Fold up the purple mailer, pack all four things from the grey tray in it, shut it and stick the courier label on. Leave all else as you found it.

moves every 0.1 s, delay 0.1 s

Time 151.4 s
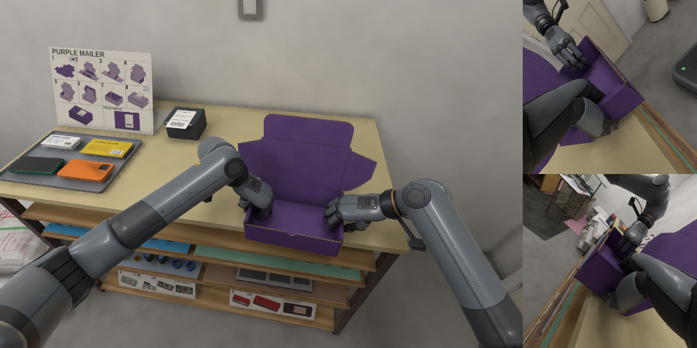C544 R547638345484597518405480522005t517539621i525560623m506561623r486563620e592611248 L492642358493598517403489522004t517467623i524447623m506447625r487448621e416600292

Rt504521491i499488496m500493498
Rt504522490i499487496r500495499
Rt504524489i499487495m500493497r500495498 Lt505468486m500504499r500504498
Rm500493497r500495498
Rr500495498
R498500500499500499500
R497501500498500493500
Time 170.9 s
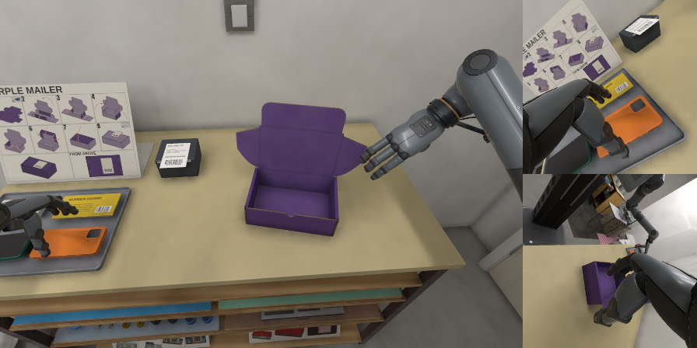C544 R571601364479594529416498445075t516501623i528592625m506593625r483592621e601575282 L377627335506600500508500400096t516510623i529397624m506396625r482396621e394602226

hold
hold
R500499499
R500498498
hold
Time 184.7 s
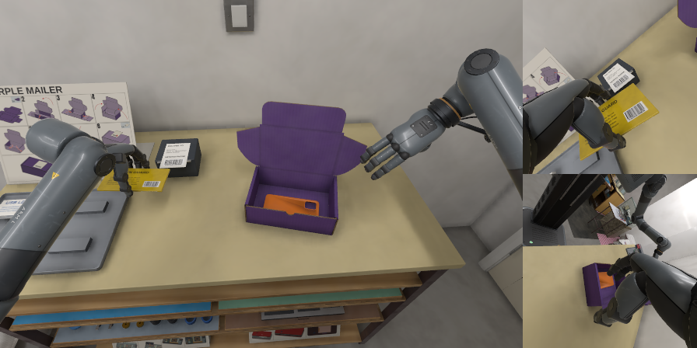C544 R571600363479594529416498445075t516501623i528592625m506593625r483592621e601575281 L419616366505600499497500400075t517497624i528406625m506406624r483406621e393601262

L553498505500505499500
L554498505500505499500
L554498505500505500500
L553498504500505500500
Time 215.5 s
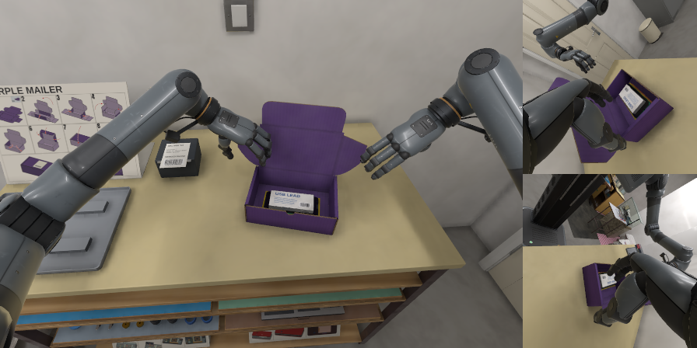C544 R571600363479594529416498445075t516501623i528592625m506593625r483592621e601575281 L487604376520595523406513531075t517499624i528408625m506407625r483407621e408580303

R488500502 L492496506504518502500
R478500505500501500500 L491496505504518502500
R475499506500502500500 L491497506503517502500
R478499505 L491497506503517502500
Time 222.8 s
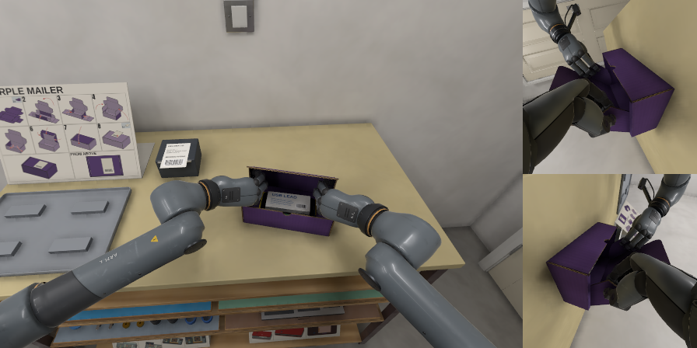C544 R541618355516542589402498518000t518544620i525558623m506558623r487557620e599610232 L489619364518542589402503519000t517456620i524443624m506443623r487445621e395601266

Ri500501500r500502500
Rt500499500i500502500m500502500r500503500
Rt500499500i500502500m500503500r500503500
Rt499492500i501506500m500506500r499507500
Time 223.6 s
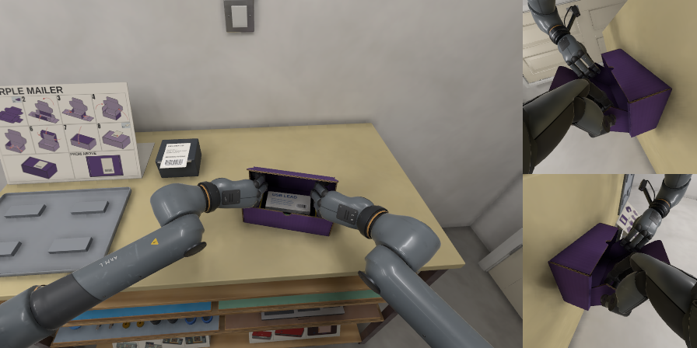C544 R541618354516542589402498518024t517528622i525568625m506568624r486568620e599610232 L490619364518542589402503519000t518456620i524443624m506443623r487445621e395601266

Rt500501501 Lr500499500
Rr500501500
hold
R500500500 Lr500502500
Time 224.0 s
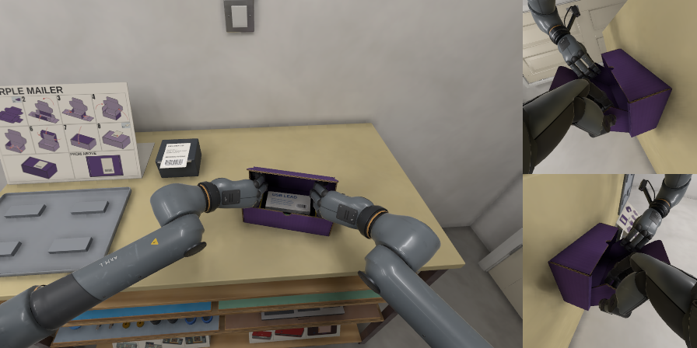C544 R541618354516542589402498518030t517523624i526570625m506570624r485570621e599610232 L490619364518542589402503519000t518456620i524443624m506443623r487444621e395601266

R499497494 Lt505478489m500503499r500505498
R499493485500500501500t500498500i500502500m500503500r500502500
R504488478500501503500t500492500i501508500m500508500r499508500 Lr500501499
R511485475499502506500t500487500i501513500m500513500r499513500 L499503502
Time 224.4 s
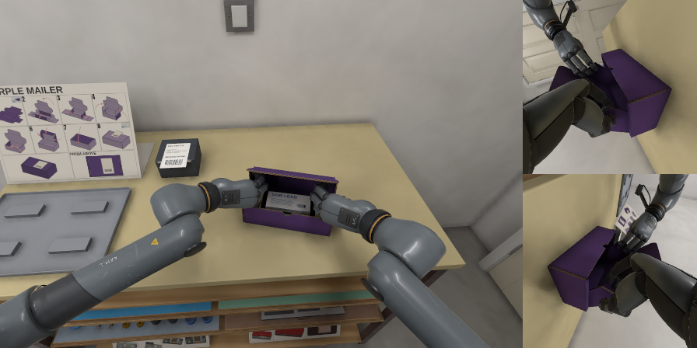C544 R541615348515543589402497519035t517522624i526573625m506573624r485573621e600609226 L490619364518542589402503519000t518456620i524443624m506443623r487445621e395601266

R523485478497503512500t500487500i501512500m500512500r499512500 Lt504477488r500502499
R532485484496504516500t500500499i500499500m500499500r500499500e518479471 Lm500504498r500504499
R531484489495505517500t500499500i500501500m500501500r500500501e514481477
R524483494494506516500t500494500i500505500m500506500r500505500
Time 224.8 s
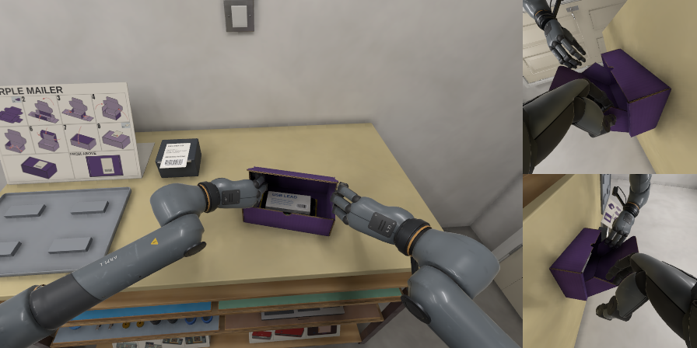C544 R553609340510551586406477525049t517514624i527580625m506579624r484580621e607601215 L489619364518542589402503519000t518456620i524443624m506443623r487445621e394601266

R513481501493508515500t500487500i501513500m500514500r499513500 Lr500501500
R503480507492509513500t500483500i501516500m500517500r499516500
R498480510492509513500t500482499i502517500m500517500r499514500 Lr500499500
R496480510491509513500t500485498i501513499m500514500r499512500
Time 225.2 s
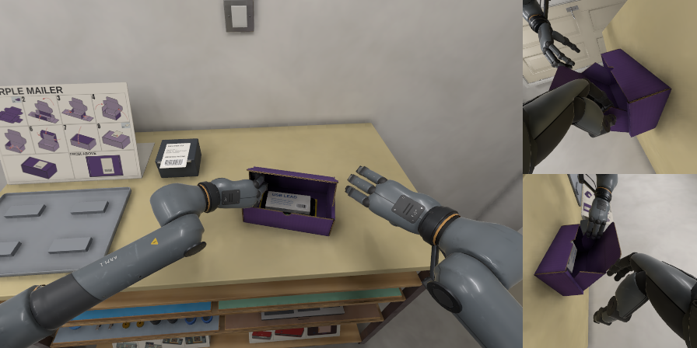C544 R556600342508562578417461540086t517495624i528598625m506598625r483597621e604605217 L489619364518542589402503519000t518456620i524443624m506443623r487444622e395601266

R496479510491509513500i501508499m500509500r499508500
R497479510491509513500r499507500 Lr500503499
R497479511491509513500
R497480511492509513500
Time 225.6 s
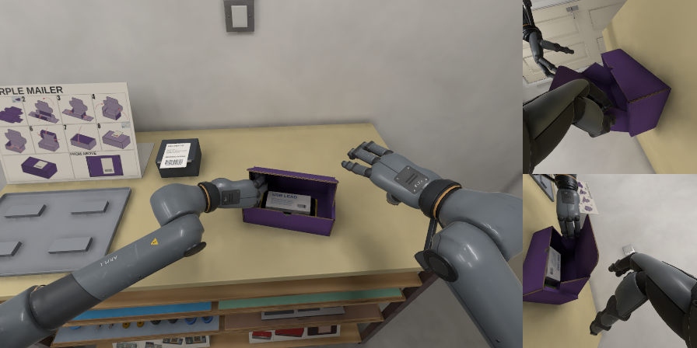C544 R554591346504574567432453557096t517487622i529604624m506607625r482607621e599610230 L489619364518542589402503519000t518456620i524443624m506443623r487444621e395601266

R495481510492510513500
R493482510491510512500
R487484511492512511500 Lt505477488i498520490r500501500
R481488512492513510500
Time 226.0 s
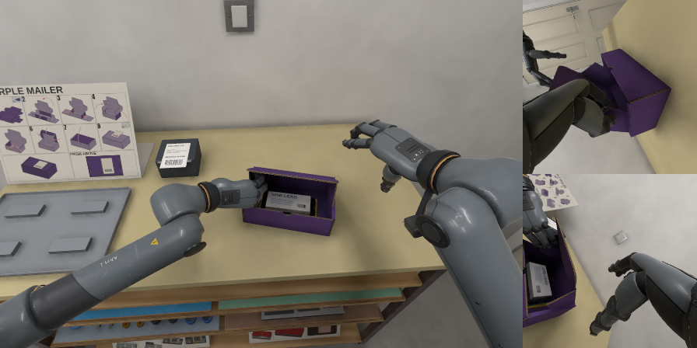C544 R551584349500582558449450570096t517487622i529604624m506607625r482608621e594612240 L489619364518542589402503519000t518456620i524443624m506443623r487444621e395601266

R474492513493514508500
R470495513493516506500 Lr500500499
R468496513493516505500
R468496513494516505500
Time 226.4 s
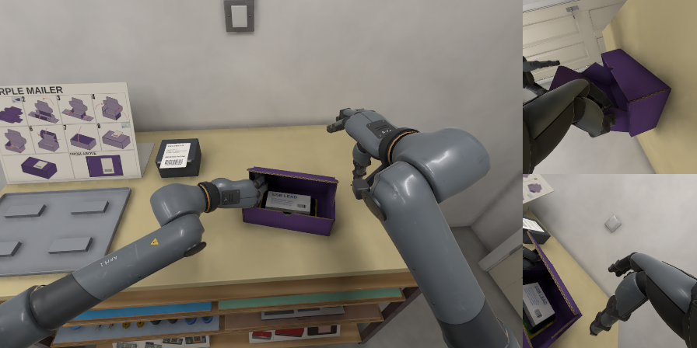C544 R539581354502588548473454585096t517487622i529604624m506607625r482608621e584613256 L489619364518542589402503519000t518456620i524443624m506443623r487444621e395601265

R468497513494516505500 Lr500502499
R468497512493516505500
R468496512493516505500e474483534
R469498512494515505500e485478532
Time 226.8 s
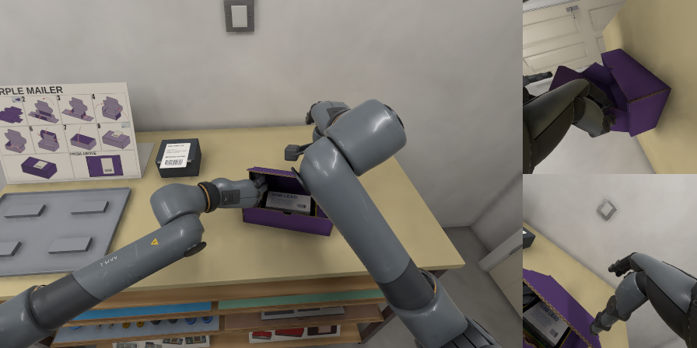C544 R525580359505593537499463593096t517487622i529604624m506607625r482608621e569609272 L489619364518542589402503519000t518456620i524443624m506443623r487444621e395601265

R474505509495512504500e493481523
R479513506497508503500e498488513
R486518503499504502500e505495505 Lr500501500
R493518501e507501498
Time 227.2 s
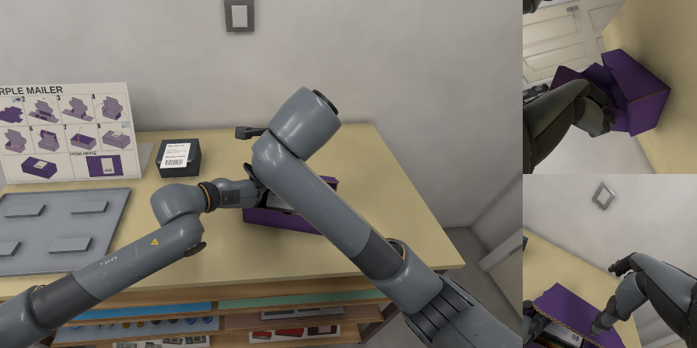C544 R513584362506595531517469593096t517487622i529604624m506607625r482608621e566601283 L489619364518542589402503519000t518456620i524443624m506443623r487444621e395601266

R498511500
hold
R500502501t501503501
Rt501504501
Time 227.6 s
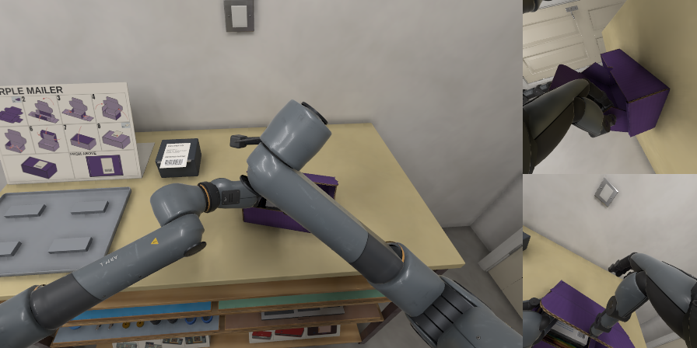C544 R513587362506595531517469594096t516484621i529604624m506607625r482608621e566602282 L489619364518542589402503519000t518456620i524443624m506443623r487444621e395601266

R501501501500500500500t502504502 Lt504482492i499516493m500503499r500501500
Rt502505502 Lt501494498i500506498m500501500
R500501502t502505502 Lt500501500i500499500m500499500r500499500
Lt500501500i500499500m500499500
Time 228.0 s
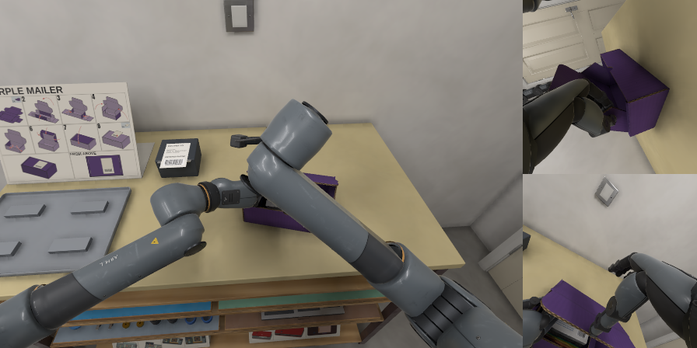C544 R513587362506595530517469594096t517485621i529604624m506607625r482608621e566602282 L489619365518542589402502519000t518457621i524442624m506443623r487443622e395601266

Rt502505502 Lt500501500i500498500m500498500r500498500
Rt502506502 Lt500501500i500498500m500497500r500497500
Lt500507500i501494500m500494500r499493500
Lt500515502i501491501m500491501r499489500
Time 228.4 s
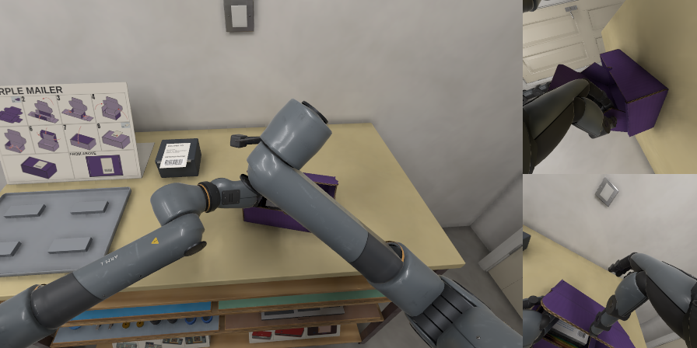C544 R513587362506595530517470594096t517486621i529604624m506607625r482608621e566602282 L489620365518543589402502518006t517462621i525439624m506439623r486439621e395601266

Rt502506502 Lt500518502i501492501m500492501
Lt500512502r499494500
L500500501t500505501i500497500m500497501
Lt500500501
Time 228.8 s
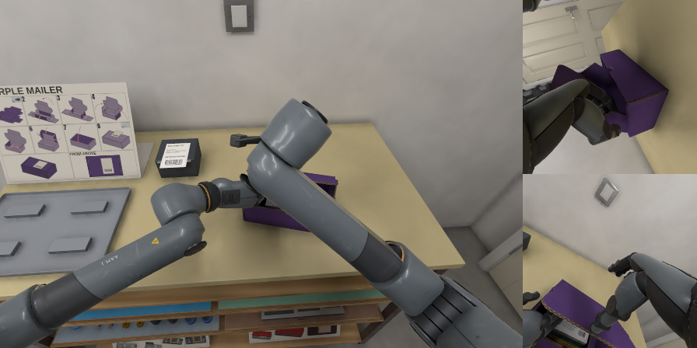C544 R512587362506595530517470594096t517487622i529604624m506607625r482608621e566601282 L489620365518543589402502518031t517478623i526431625m506430624r485430622e395601266

hold
hold
L500499499
L498495493
L497491486
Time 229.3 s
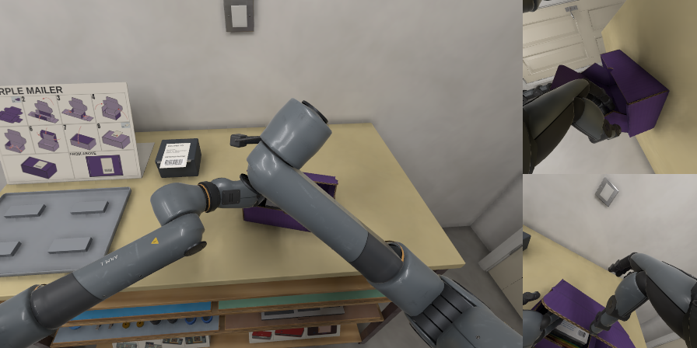C544 R512587362506595530517470594096t517487622i529604624m506607625r482608621e566601282 L489619363518543589402502518030t517477624i526430625m506430625r485430622e394601265

L496486478
L492482474500498500500t500496500i500502500m500503500r500504499
L480486482500493500500t500494500i500505500m500505500r501506499
L470491494498488499500t500494500m500505500
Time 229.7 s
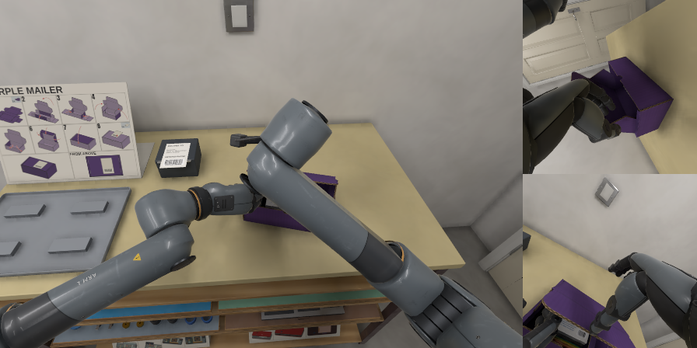C544 R512587362505595530517470594096t517487622i529604624m506607625r482608621e566601282 L486613354515543589401502516027t517475624i526431625m506431625r486432621e391600259

R500503500t501505501 L474495503493488496500t500495500i500505500m500505500r500505500e502506482
R500505500 L483497508488492492500t500495500i500505500m500505500r500504500e500501497
R500507500t501504501 L490497510485494490500t499495500i500505500m500505500r500504500e497495507
R500507500 L492497509484495490500t499495500i500505500m500506500r500504500e495491511
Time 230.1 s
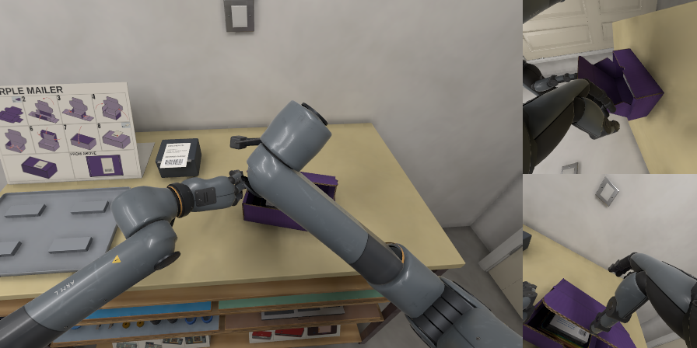C544 R512587361505595530517470594096t517487622i529604624m506607625r482608621e566602282 L476611355507553584401511501014t517468624i525437625m506438625r486438621e391601251

R500508499 L493497509485496490500t500495500i500505500m500506500r500504500e494490512
R500508498t501505501 L493497509485497490500t500494500i500505500m500506500r500504500e494491512
R500509498t501506501 L493496509485497489500t500494500i500505500m500506500r500504500e495491511
R500510498t501507501 L493497509484496489500t500495500i499505500m500505500r500504500
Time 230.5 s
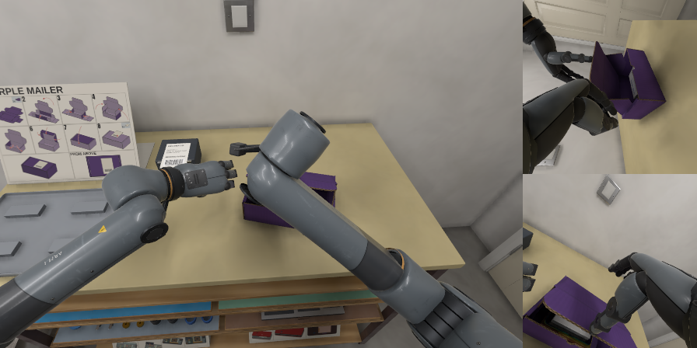C544 R512590360506595530517470594096t517487622i529604624m506607625r482608621e567603281 L473610358512570571404526490002t517462624i524443625m506445625r487443621e388597256

R500510497t500504500 L493498509484496490500t500498499i500501499m500501499r500505500
R501510496t500501500 L492498508485496490500t501489496i499506498m500504498
R501511496 L492497509485496490500t503478491i499512495m500507497
R500512496 L493498510484496490500t505468484i498518492m500510495
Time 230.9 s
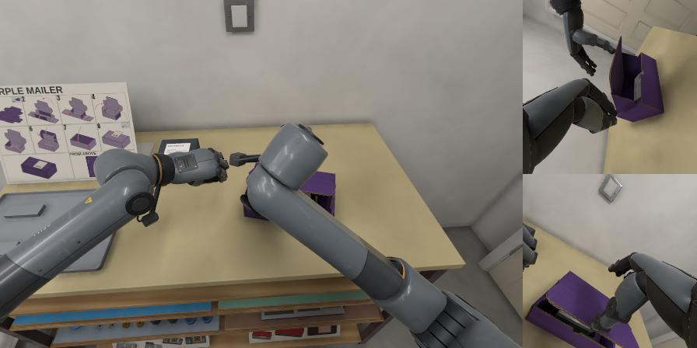C544 R512594358505595530517469594096t518491622i529604624m506607625r482608621e568605278 L469609361521582553410538477000t517457623i524446624m506448624r487448621e387594260

R500513496500500500500 L497498512484496491500t504475488i499515493m500508496
R500512496t499502500 L499499515484495492500t503484493i499510496m500505497
R500513496 L503501519483494493500t502493497i500505498m500502499
R500514496 L506502523483494495500t500501500i500501500m500501500
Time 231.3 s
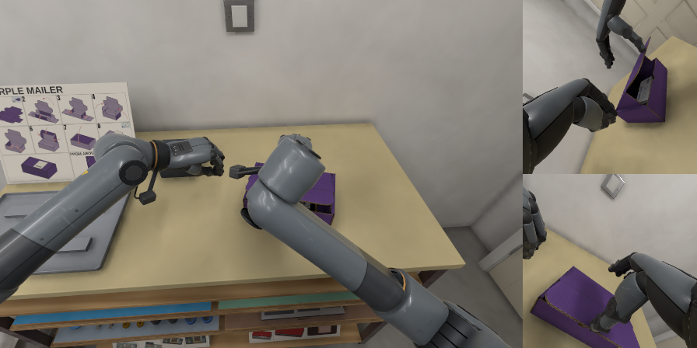C544 R512599356505595530517470594096t518490622i529604624m506607625r482608621e569607275 L468609367530589534418542460000t516454622i524447624m506449624r487448621e388592267

R500514496t498502500 L508502525483494496500i500501500m500501500
R500515496 L509502525483493496500i500501500m500501500
R500514496500500500500 L509502525483493496500t500499499
R500513497 L508502525483493496500
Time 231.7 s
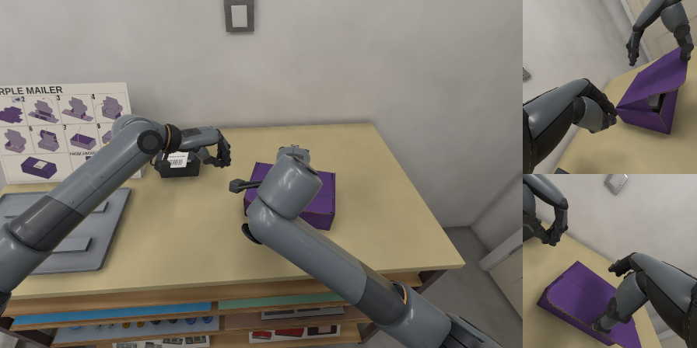C544 R511605354505595530517470594096t517491621i529604624m506607625r482608621e570610271 L472610377535593512426535442000t516457623i524446625m506449625r487448621e394592280

R500512498500500500500e505502495 L508502525483493496500
R500512498e505502496 L509503525484493497500t500498499
R500512498 L509503525484493497500
R500511498 L509503525483493496500i500502499
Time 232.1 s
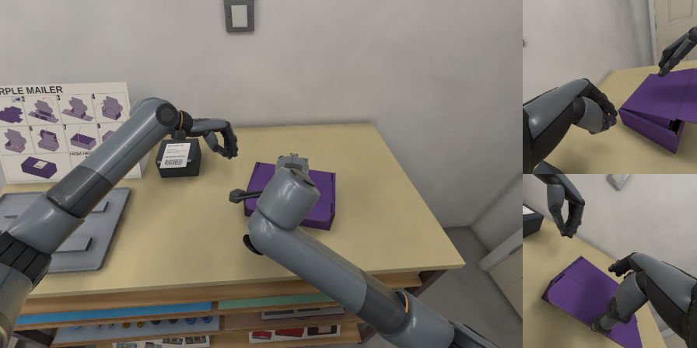C544 R511610353505595529518470594096t517491621i529604624m506607625r482608621e571611269 L476611387540591492435522427000t516458623i524446625m506449625r487448621e403589293

R500509498 L509503525483493496500
R500509498500500500500 L511505523484493496500
R500508498 L519508518484492495500
R500508498 L527512513485492494500
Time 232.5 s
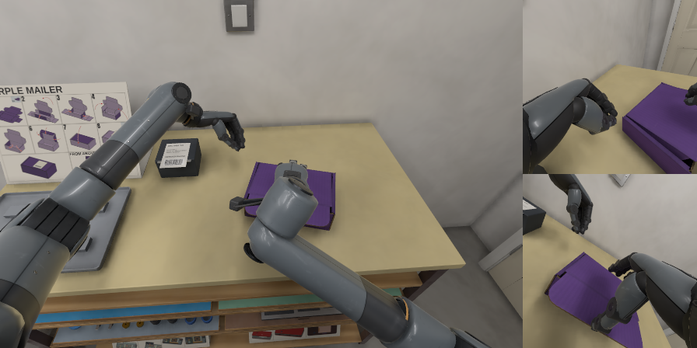C544 R511614352505595529518470594096t517492622i529604624m506607625r482608621e572612266 L482613397551581471446504416000t516458622i524447624m506449625r487448621e419584306

R500507498 L537517506486491493500
R500506499t500500501 L544520501487490493500
R500505499 L544520498488491493500
R500504499499500500500t501499500 L540518497490492493500
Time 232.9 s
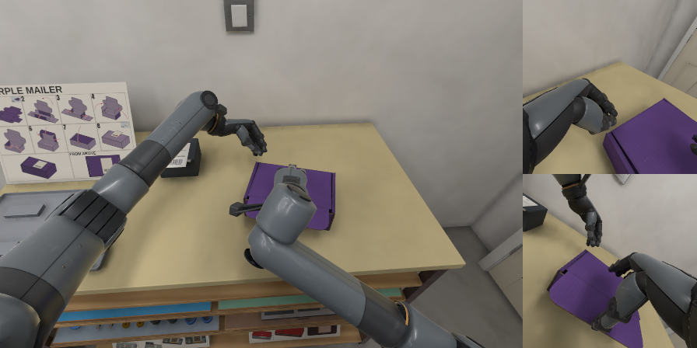C544 R511617351505595529518470594096t517493623i529604624m506607625r482608621e572613265 L500621399564568463457491410000t516458622i524447624m506449625r487448621e432586310

R500504499 L533515498492493495500
R500503499 L524512498494495496500
R500502499 L513506499497497498500
L504502499499499499500
